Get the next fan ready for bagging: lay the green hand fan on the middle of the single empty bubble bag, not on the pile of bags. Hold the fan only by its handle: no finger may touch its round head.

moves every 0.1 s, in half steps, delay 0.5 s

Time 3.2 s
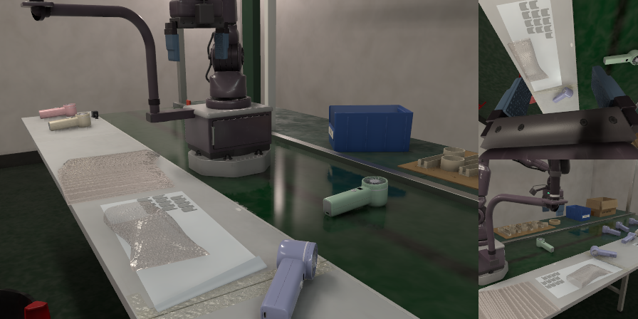C515 R481508485500600500587500549094e491437556

hold
R510504499500496500500
R524512499500488500500
R550528499500474500500
R576542498500460500500
R596552496500452500500
R604558495500448500500
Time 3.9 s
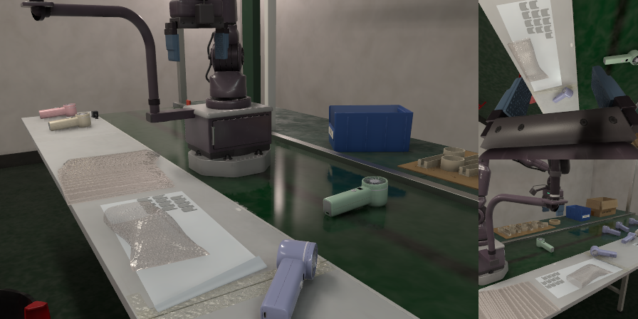C515 R482509485500600500586500550094e491438556

R606560495500444500500
R606562497500444500500
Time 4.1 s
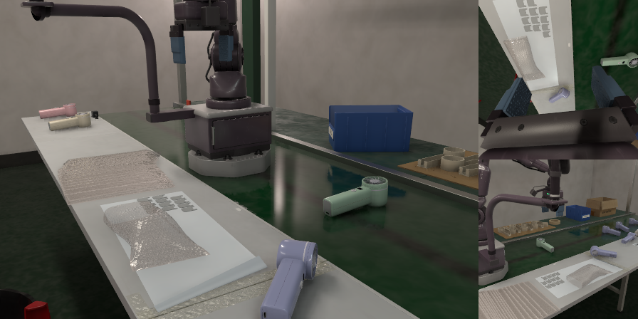C515 R487512484500600500582500558094e492438555

R606562497500446498500
R604564495500446498500
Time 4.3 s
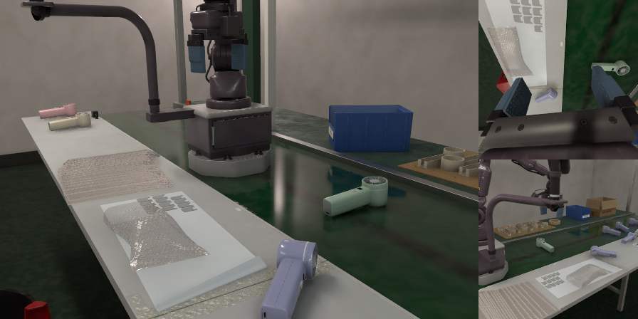C515 R494516484500600500573500568094e493438554

R602568495500444500500
R600570496500444500500
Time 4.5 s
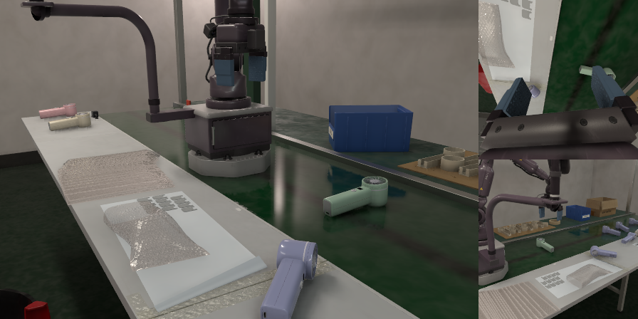C515 R506522483500600500558500582094e495439550

R598572496500446498500
R594576496500446498500
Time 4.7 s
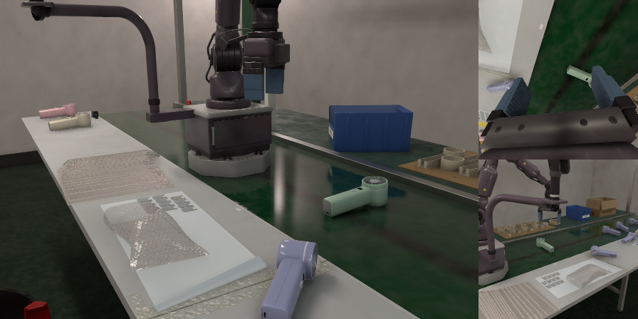C515 R520531483500600500535500594094e499442542

R586580495498446498500
R572584495498450500500
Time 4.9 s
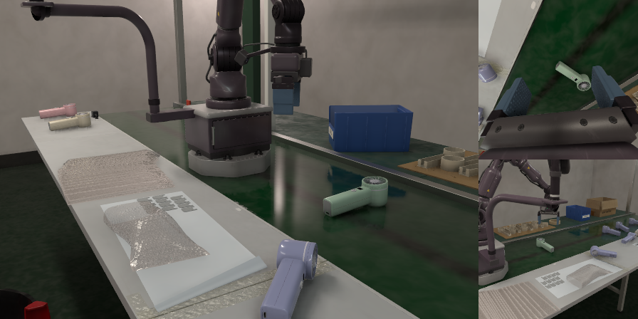C515 R531538482500600500514500599094e503446536

R550572497500460500500
R526554497500472498500
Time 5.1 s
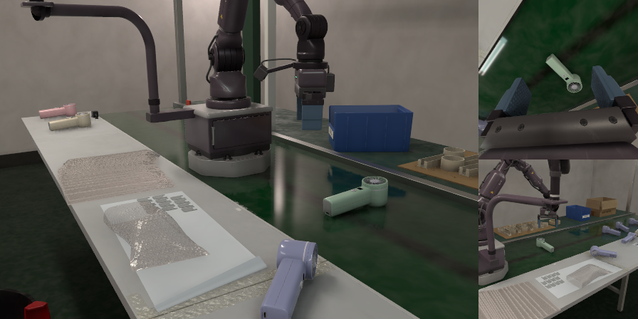C515 R542546482500600501493499600094e508451529

R510532497498484498500
hold
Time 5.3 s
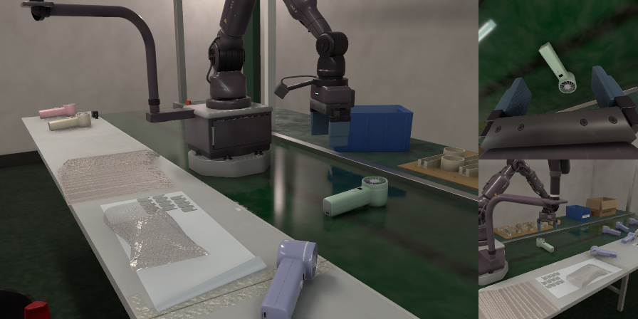C515 R550553481500600501477499597094e511454526

R498500498500500500500
hold
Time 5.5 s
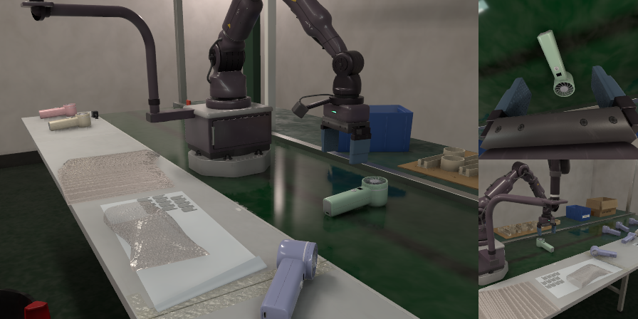C515 R558564481500600501457499590094e518464518

hold
hold
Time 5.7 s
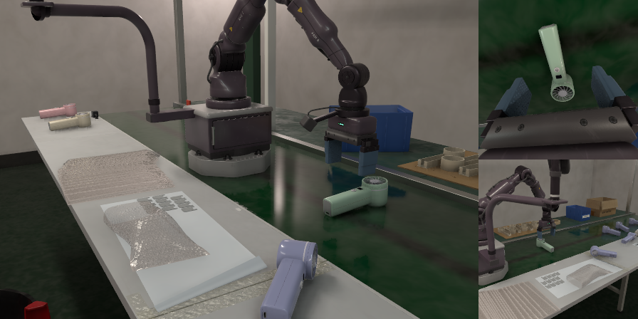C515 R560568481500600500451500587094e519466517

R502514500500500500491
R506532499500500500473
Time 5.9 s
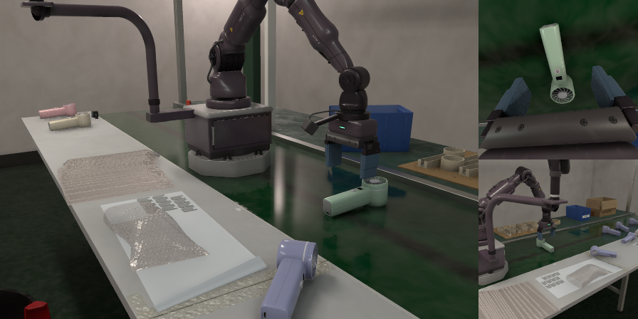C515 R560568481500600500451500587094e519467516

R508552501
R508564501500500500488
R504562502
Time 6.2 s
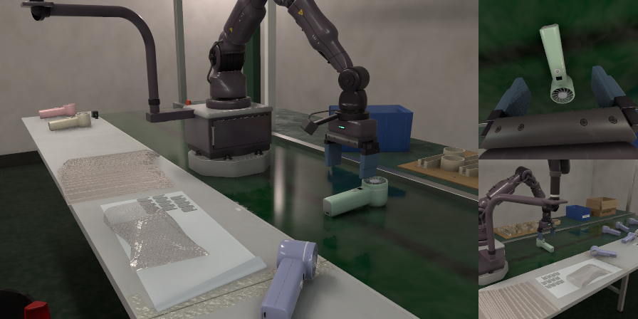C515 R559568481500600500451500587094e519467516

R502550500500500500495
R502534498
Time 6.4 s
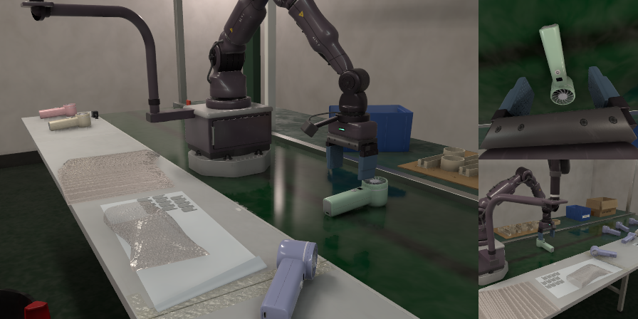C515 R560570481500600500451500587075e519467516

R500522500
R500510500
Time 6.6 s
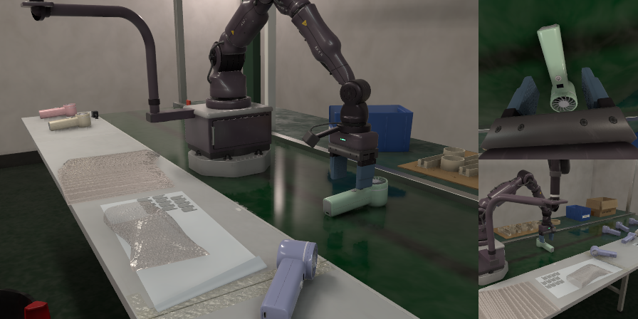C515 R561576481500600500451500587057e521471514

hold
hold
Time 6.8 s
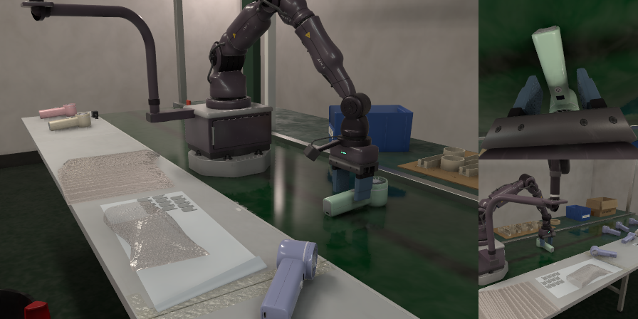C515 R561582481500600500451500587050e523476512

R500500500500500500460
R500500500500502500460
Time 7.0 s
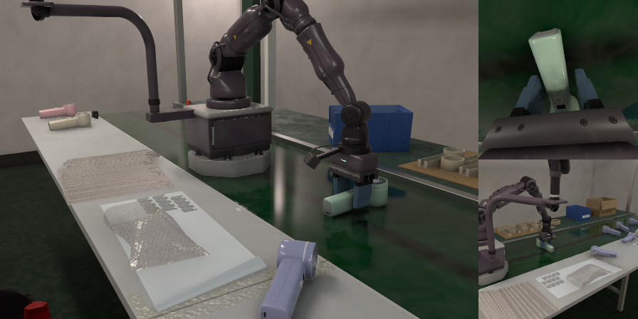C515 R561586481500600500451500587050e524479511

R500500500500502500460
R500500500500500500470
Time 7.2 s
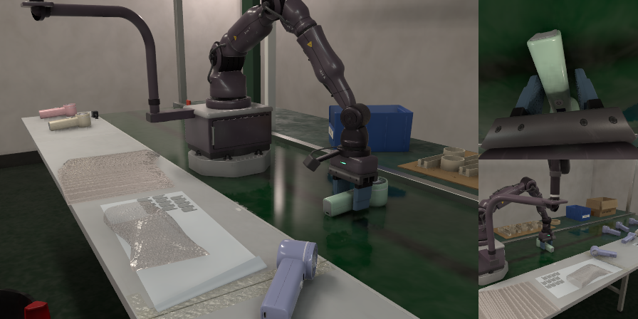C515 R561587481500600500451500587050e525479511

hold
hold
R498482500
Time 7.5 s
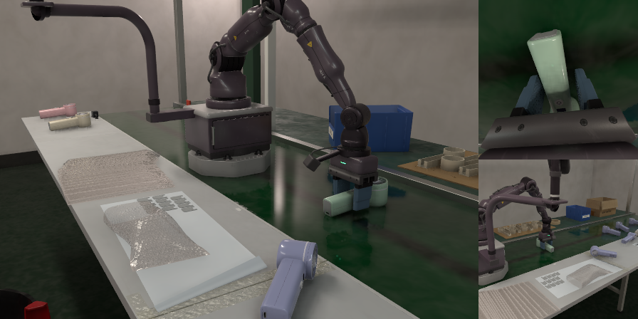C515 R561587481500600500451500587036e525479511

R494462499500502500500
R483438494500514500500
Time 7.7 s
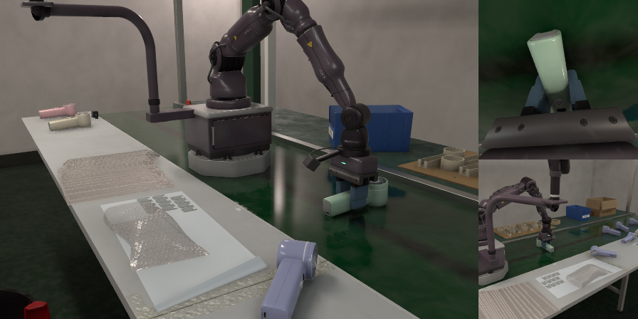C515 R561587481500600500451500587030e525479511

R469424489500526500500
R450426481500534500500
R433438475500536500500
R422452470500536500500
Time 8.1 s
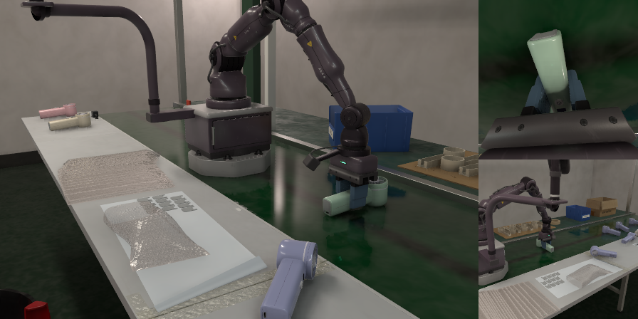C515 R561584481500600500451500587030e524477512

R416462469500536500500
R412472467502536502500
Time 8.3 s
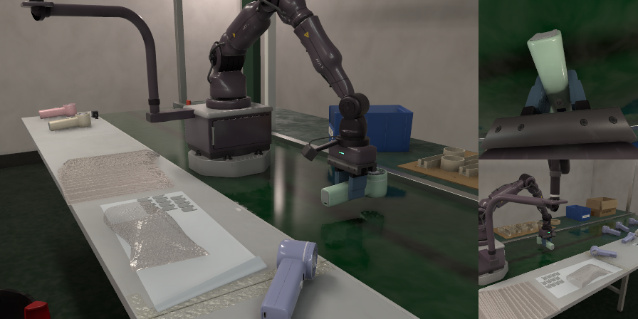C515 R558577480500600500458500591030e520470514

R410480467502536502500
R412484467500536500500
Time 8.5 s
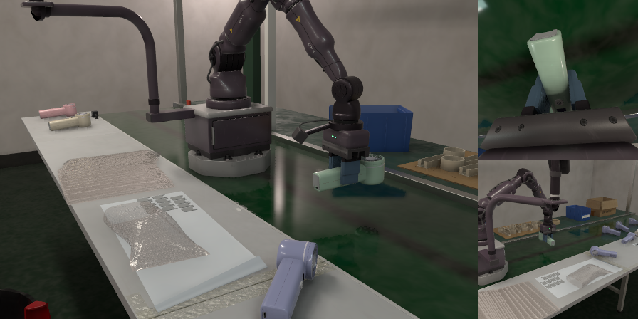C515 R552569478500600500470500595030e515465516

R410486467498536500500
R408490465500536500500
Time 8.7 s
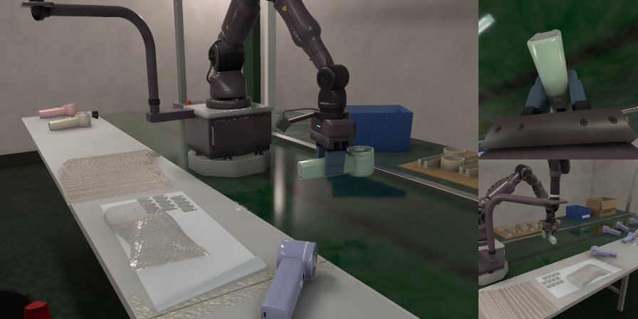C515 R543564474501600500483500599030e510462517

R410492465500536500500
R410496467500536500500
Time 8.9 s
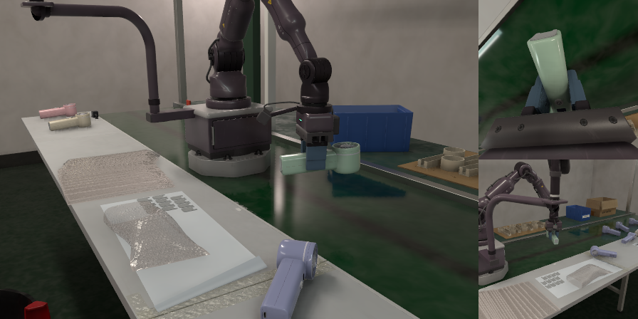C515 R536562472500600500494500600030e508461517

R410498467500536500500
R408500467500536500500
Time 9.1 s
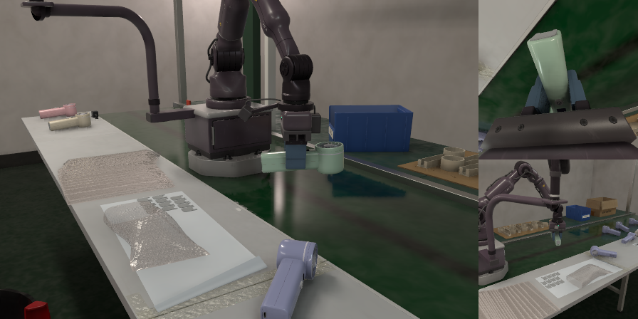C515 R524560467500600500511500599030e501459517

R408500465498536502500
R408502465500536502500
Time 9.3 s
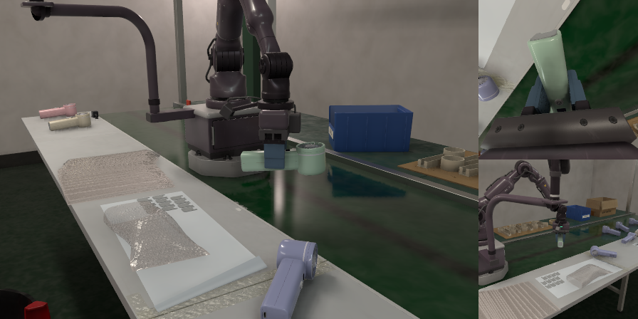C515 R513559464500600500525500597030e497460517

R408504467500536500500
R410508467500536500500
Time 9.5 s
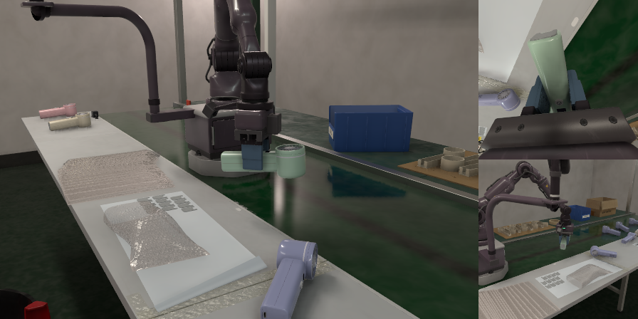C515 R504559460500600500538499593030e493461515

R410510467498536500500
R412514467498534500500
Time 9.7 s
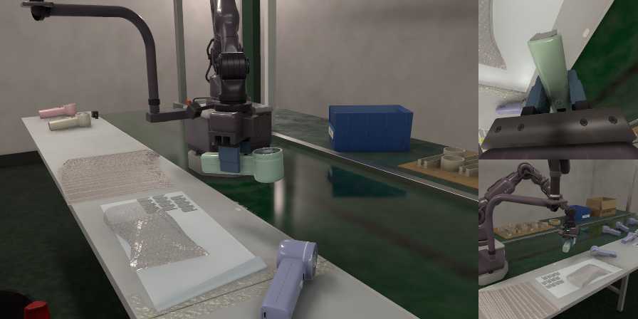C515 R493559457500600500550500586030e489463514

R418516468500532500500
R441520478500524500500
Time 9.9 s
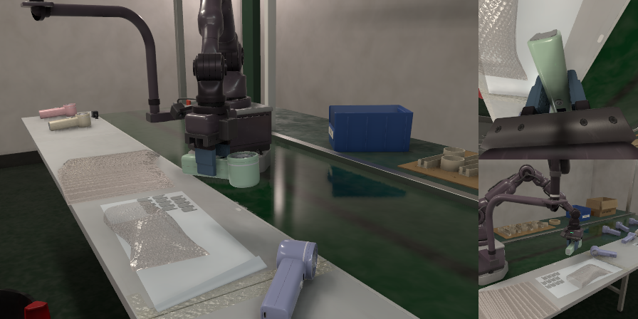C515 R486559454500600500559500581030e487464513

R463520488498514500500
R483512494498506502500
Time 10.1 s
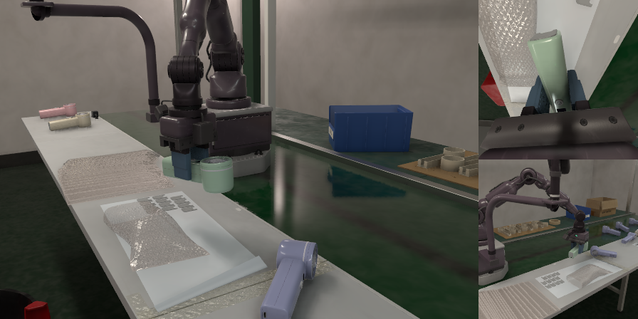C515 R473560449500600501572500569030e481469510

R496504496
R502500498500500500500
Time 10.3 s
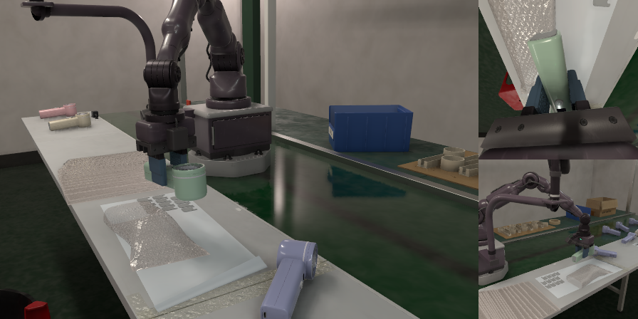C515 R464562446500600500580500559030e477475507

hold
hold
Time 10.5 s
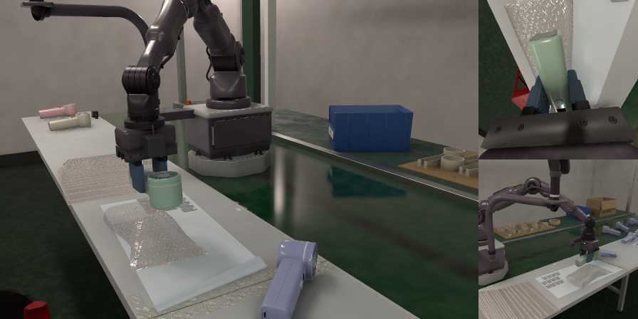C515 R459563444501600501584499554030e476477507

R500512500
R500526500
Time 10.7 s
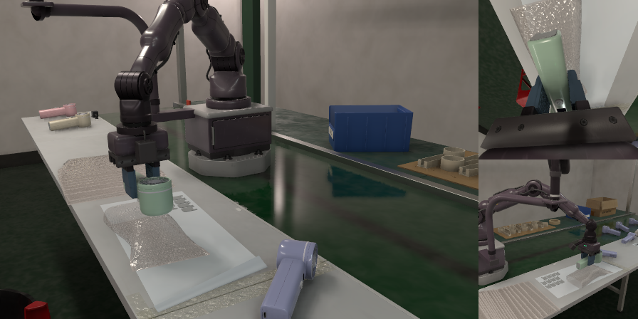C515 R457565444500600500586500551030e475479506

R500542500
R500552500
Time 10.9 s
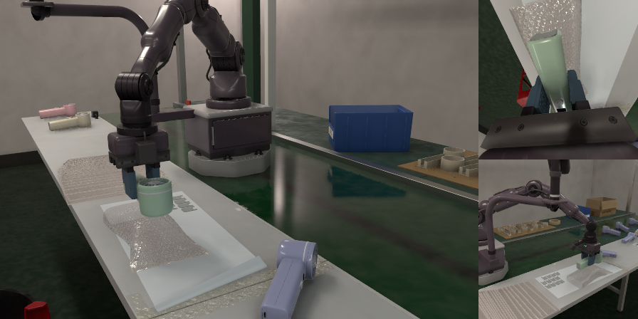C515 R457565443500600500586500551030e475479506

R500552500
R500544502
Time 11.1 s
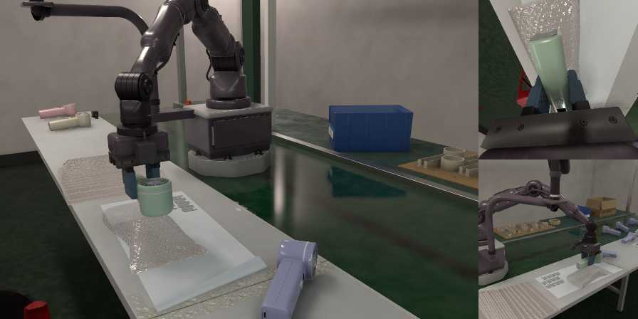C515 R457565443500600500586500551030e475479506

R500534500
R500526500
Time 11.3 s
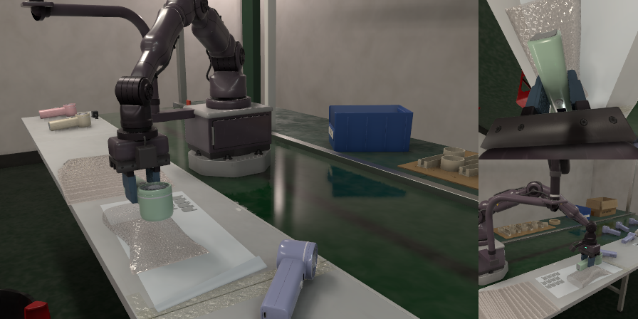C515 R457569443500600500586500551030e475482505

R502518500
R502512500
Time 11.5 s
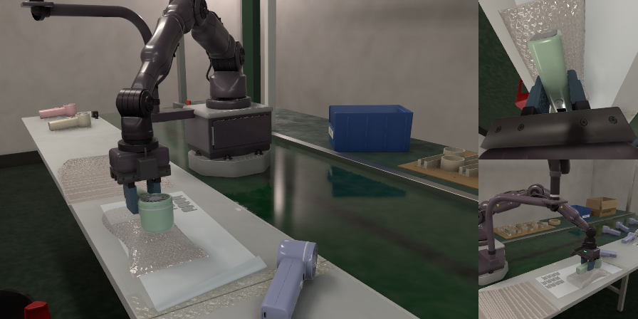C515 R457575443500600500586500551030e474486503

hold
hold
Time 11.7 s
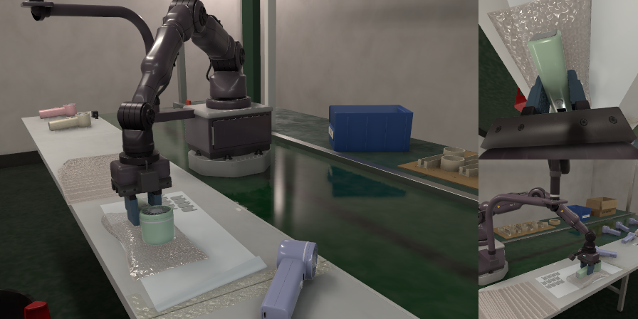C515 R457580444500600500586500551030e474488502

hold
R500504502500500500522
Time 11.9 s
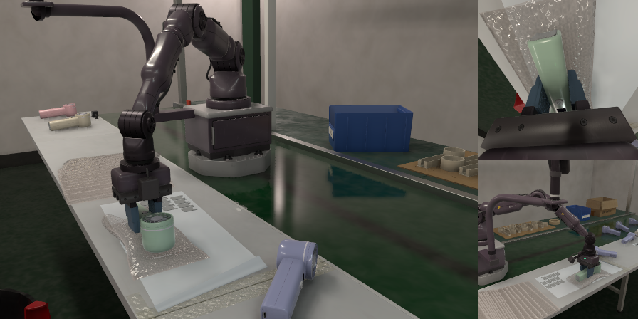C515 R457582444500600500586500551030e474489502

hold
hold
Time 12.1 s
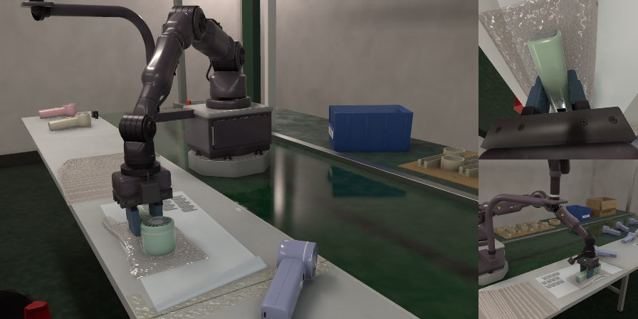C515 R457583443500600500586500551030e474490502

hold
R500498500
R500486500
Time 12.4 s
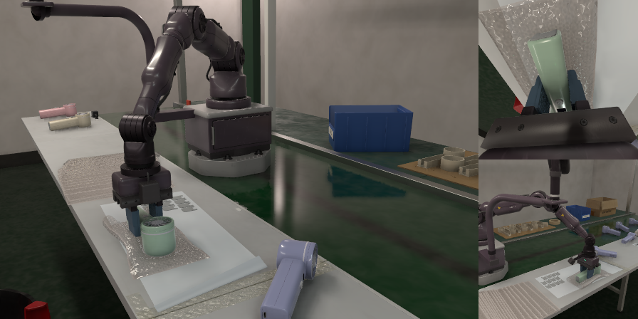C515 R457583443500600500586500551038e474490502

R500470500500500500521
R500444500
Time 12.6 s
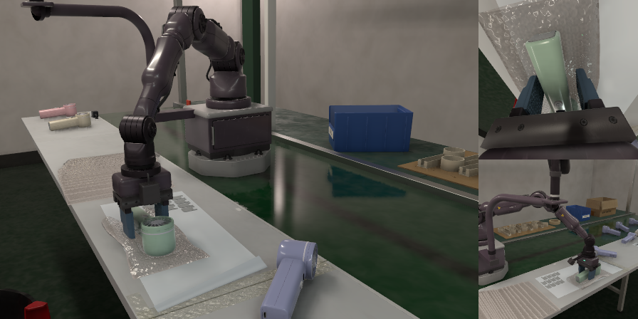C515 R457584444500600500586500551052e474490502

R500422500502500500539
R500412500
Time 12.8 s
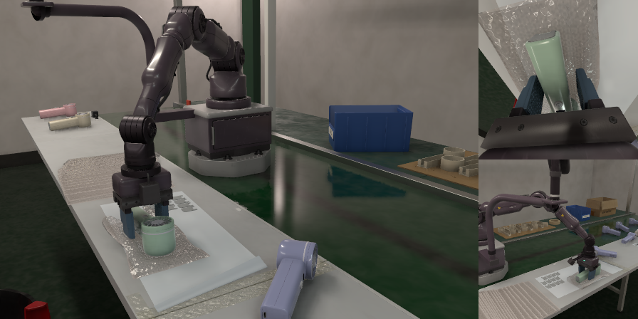C515 R457584444500600500586500551052e474490502

R500416500
R500436500500500500500
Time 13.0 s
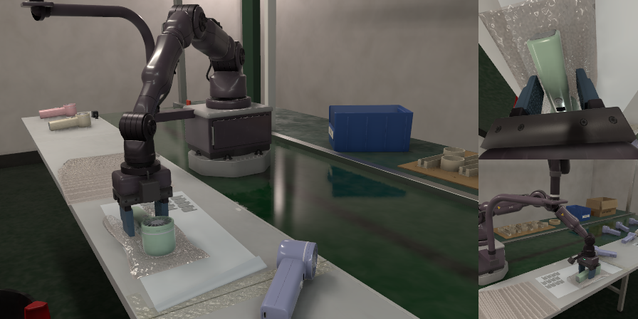C515 R457581444500600500586500551055e474488502

R500460500
R500482500
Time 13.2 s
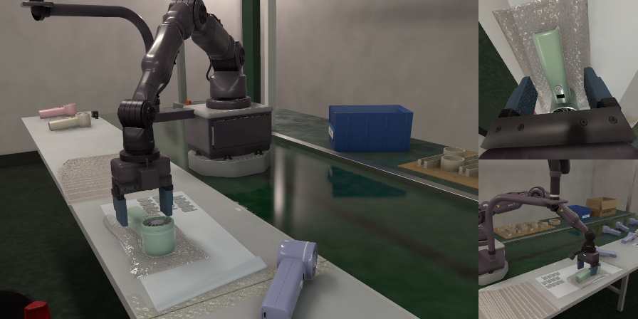C515 R457572444500600500586500551093e475483504

hold
hold
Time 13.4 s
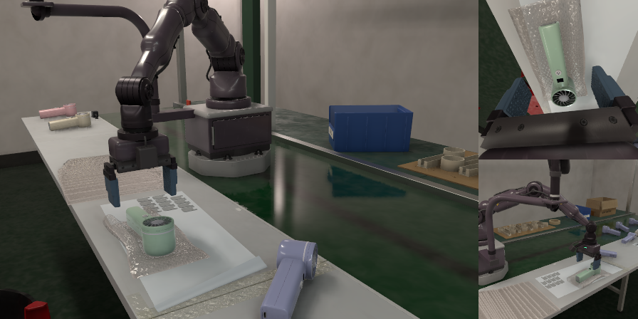C515 R457565444500600500586500551094e475480505

hold
hold
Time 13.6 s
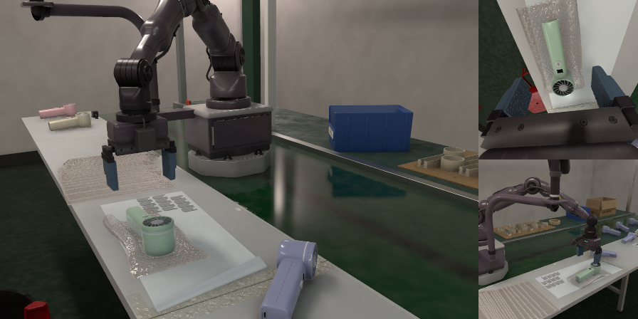C515 R457559444500600500586500551094e476476507

hold
hold
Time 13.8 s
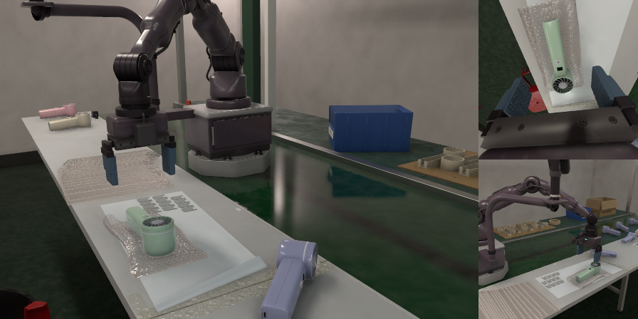C515 R457557444500600500586500551094e476475508

hold
hold
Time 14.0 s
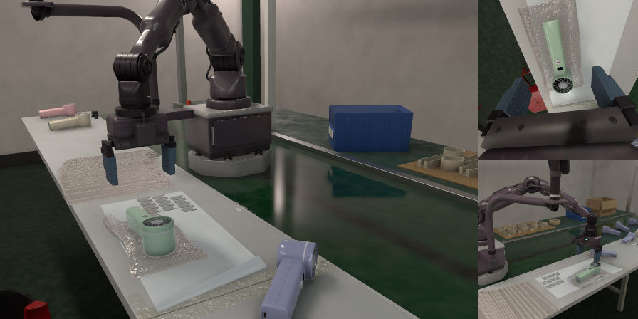C515 R457557444500600500586500551094e476475508

hold
hold
